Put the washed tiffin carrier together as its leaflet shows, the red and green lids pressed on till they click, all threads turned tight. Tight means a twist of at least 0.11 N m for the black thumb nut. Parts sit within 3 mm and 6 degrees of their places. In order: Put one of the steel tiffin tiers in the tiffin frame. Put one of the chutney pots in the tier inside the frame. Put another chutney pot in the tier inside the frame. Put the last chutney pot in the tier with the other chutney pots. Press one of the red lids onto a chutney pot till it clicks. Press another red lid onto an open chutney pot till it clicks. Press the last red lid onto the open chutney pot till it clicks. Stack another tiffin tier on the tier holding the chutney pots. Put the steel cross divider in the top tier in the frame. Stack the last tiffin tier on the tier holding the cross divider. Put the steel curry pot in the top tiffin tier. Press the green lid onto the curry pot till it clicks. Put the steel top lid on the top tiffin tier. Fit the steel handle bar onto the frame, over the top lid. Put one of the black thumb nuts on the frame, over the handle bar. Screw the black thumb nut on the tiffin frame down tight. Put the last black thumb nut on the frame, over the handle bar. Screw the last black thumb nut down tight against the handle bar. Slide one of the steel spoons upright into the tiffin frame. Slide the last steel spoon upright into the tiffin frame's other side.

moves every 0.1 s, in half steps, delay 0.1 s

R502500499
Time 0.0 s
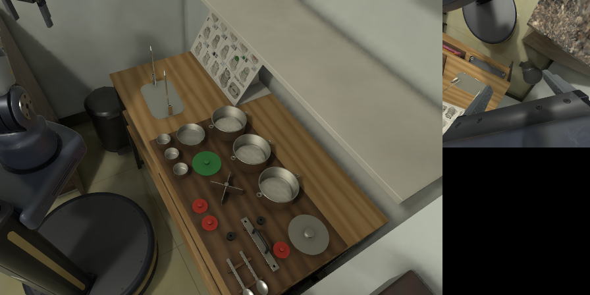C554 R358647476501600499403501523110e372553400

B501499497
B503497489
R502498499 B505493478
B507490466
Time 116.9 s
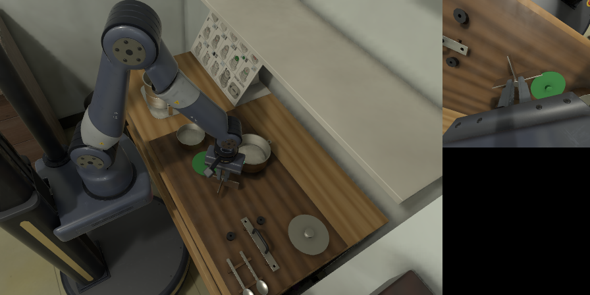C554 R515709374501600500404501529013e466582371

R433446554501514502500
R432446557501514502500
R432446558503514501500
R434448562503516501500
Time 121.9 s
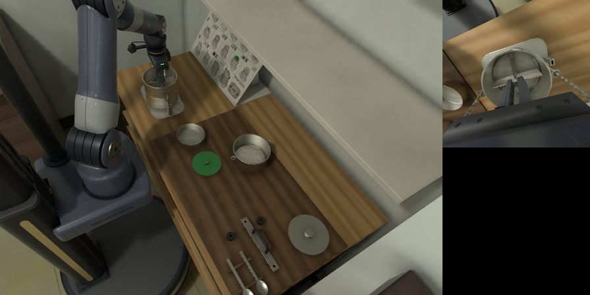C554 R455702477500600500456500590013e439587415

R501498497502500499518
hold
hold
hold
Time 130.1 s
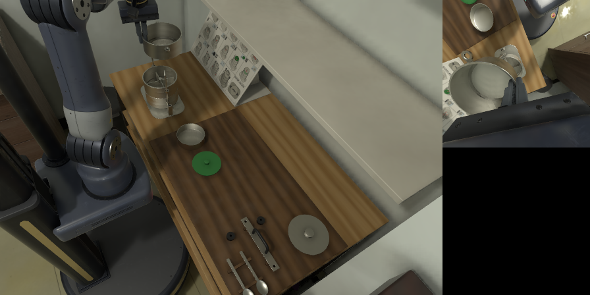C554 R445652468500600499407500463004e431575385

R477582513502488499500
R493590503
R500580500
R502562499
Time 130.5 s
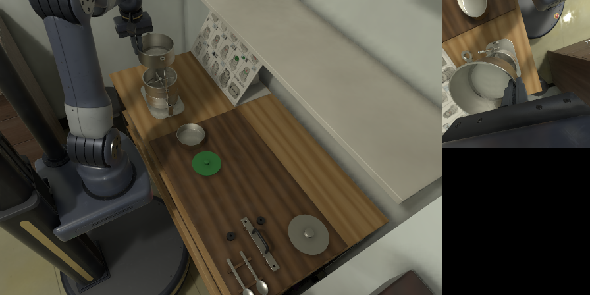C554 R440669471500600500411500455004e430577392

R503540496
R501518497
hold
hold
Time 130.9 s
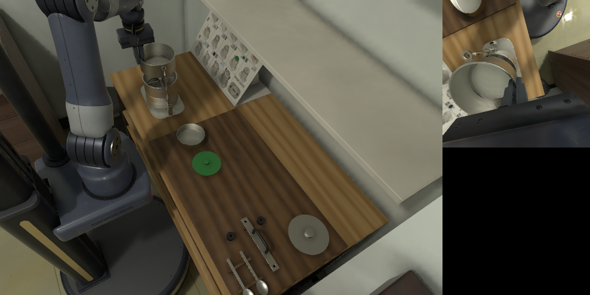C554 R440677471500600500411500455004e431578396

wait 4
R503498496
hold
R504498498
hold
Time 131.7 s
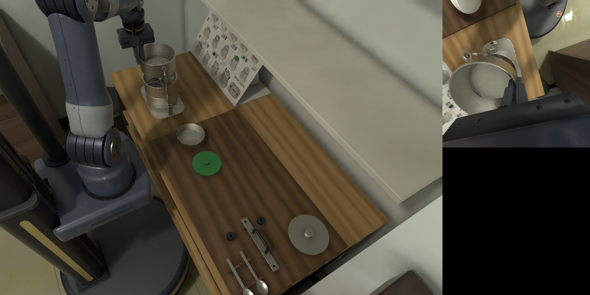C554 R440677471500600500411500455004e431578396

R501498497
hold
R501502497500498500500
R500506496500496500500
R500508496
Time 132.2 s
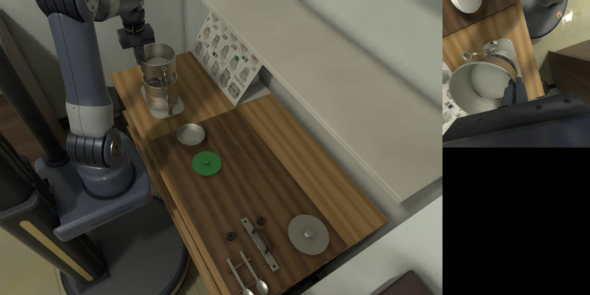C554 R441677471500600500411499454004e431578396

R501506497
R501508497
R501508497
hold
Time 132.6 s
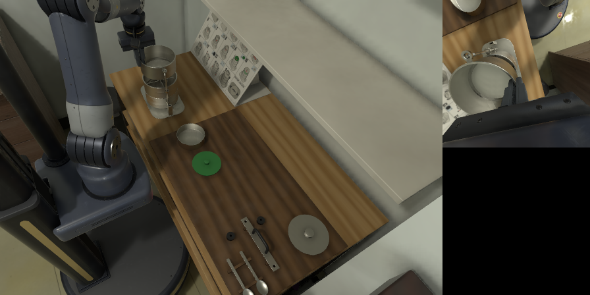C554 R440679470500600500411499454004e431578397

hold
hold
R502516499
R502532499
R501536497
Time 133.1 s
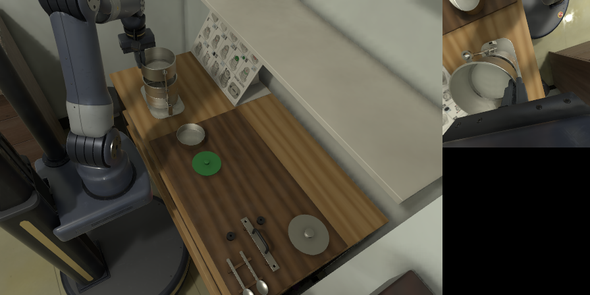C554 R441683470500600500411499454004e431578398

R499530498
R499524498
R502516499
R501506497
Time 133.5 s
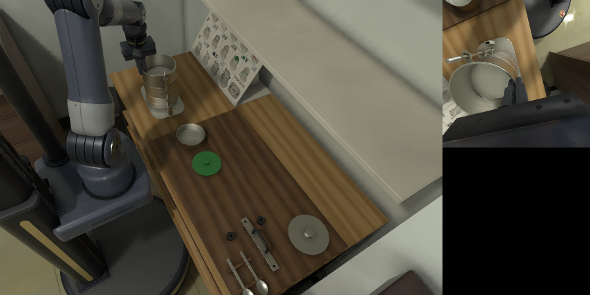C554 R441689471500600500411500454004e432580402

hold
hold
hold
R501498497500500500500
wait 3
R500498500500500500526
hold
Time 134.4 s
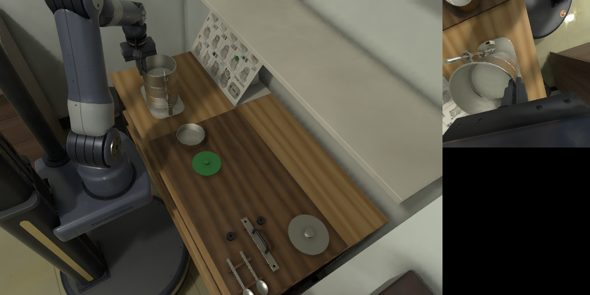C554 R441689471500600500411500454007e432580402

R501500497
hold
hold
hold
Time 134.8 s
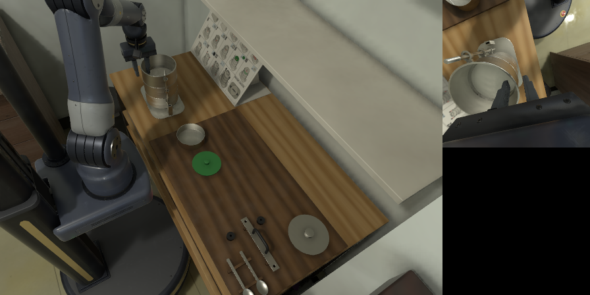C554 R441689470500600500411500454030e432580402

R501492497
R501478497
R502462495501504502500
R508446489501512502500
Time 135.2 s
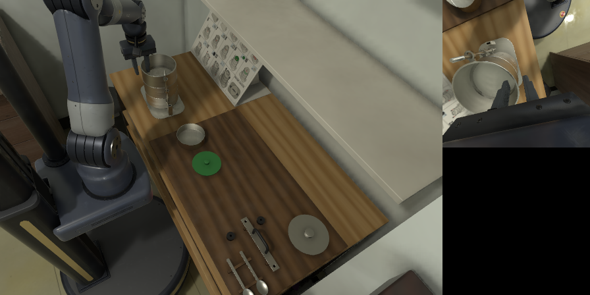C554 R441685470500600500411500455030e432579399

R515440484500520500500
R520440477500528500500
R524452471500534500500
R526472461500536500500
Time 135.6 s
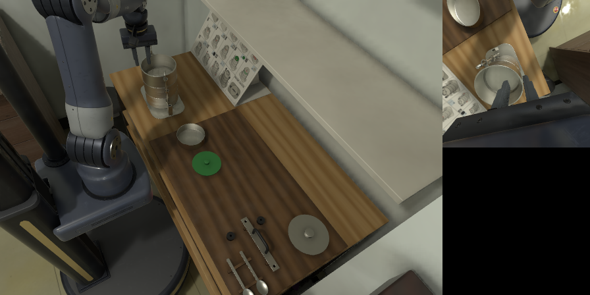C554 R444674467499600500404500470030e431577393

R526496457498534501500
R526510452500536500500
R528522451500536500500
R528530447500534500500
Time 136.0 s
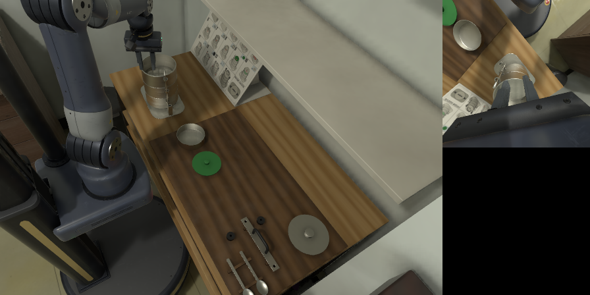C554 R450674457499600500400499497030e431575384

R527536445500534500500
R527538445499536498500
R527540445499536498500
R528540447500536500500
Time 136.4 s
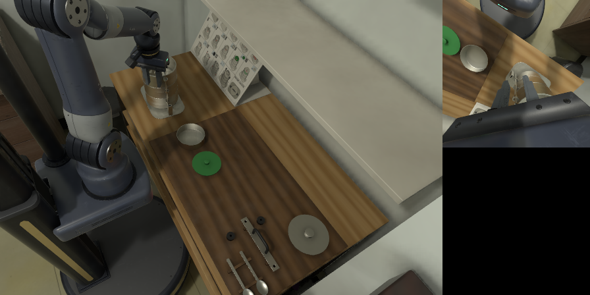C554 R456682445500600500403500524030e431575380

R532540450500536500500
R536540454498536501500
R539542460498534501500
R542544463500536500500
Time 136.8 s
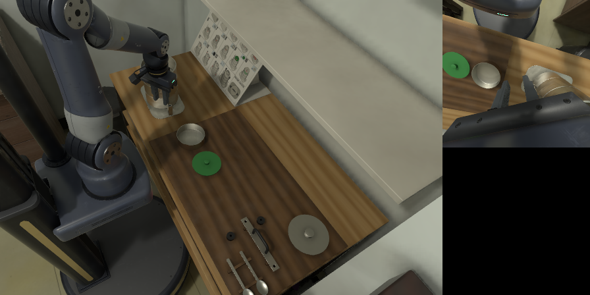C554 R463691435499600500413499550030e433575379

R545542468499536498500
R549542473499536498500
R552542475500534500500
R554544479500536500500
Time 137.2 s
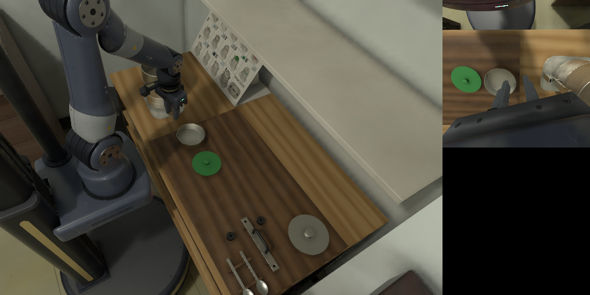C554 R473701428499600500430499571030e439576385

R553542482499534498500
R548536484499530498500
R542530487501526497500
R531522490501520497500
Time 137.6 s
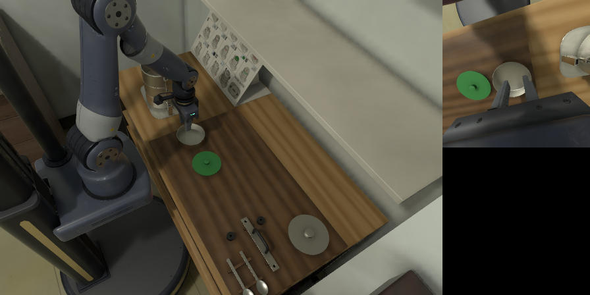C554 R485710424500600500451500587030e452580392

R519514493500512500500
hold
R501500497
hold
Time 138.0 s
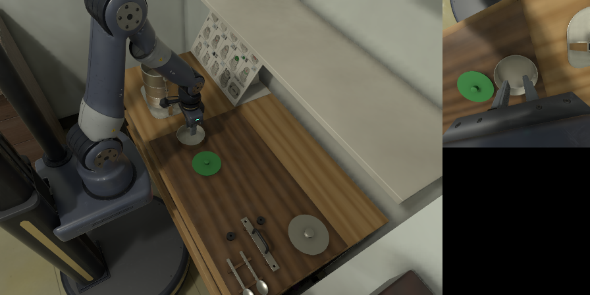C554 R488712424499600500456500590030e454581393

hold
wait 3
R498500501
hold
hold
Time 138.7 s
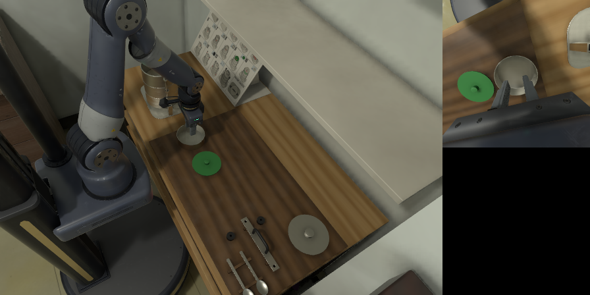C554 R487712424500600500456500590030e454581393

hold
R499514498500500500530
R499528498
R499534498
R499532498
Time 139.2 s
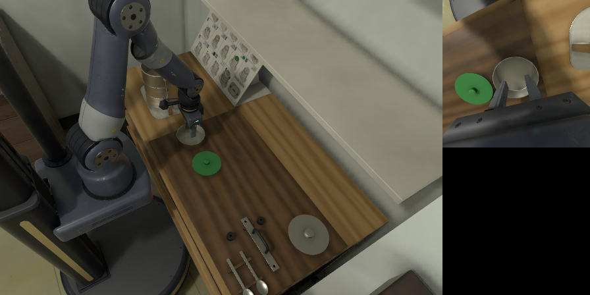C554 R487716424500600500456500590043e456583395

R501530497
R501526497
R499514498
hold
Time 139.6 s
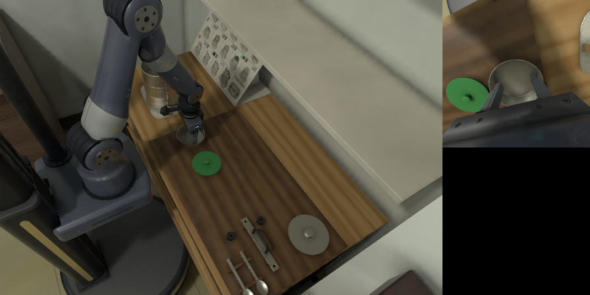C554 R487722423499600500456500590060e461586400

hold
hold
R500500500500500500532
hold
hold
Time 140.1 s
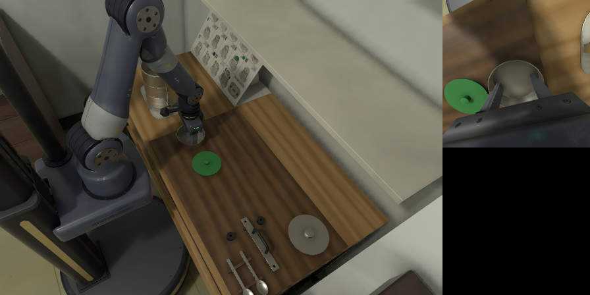C554 R487723423500600500456500590065e462586400

hold
hold
hold
hold
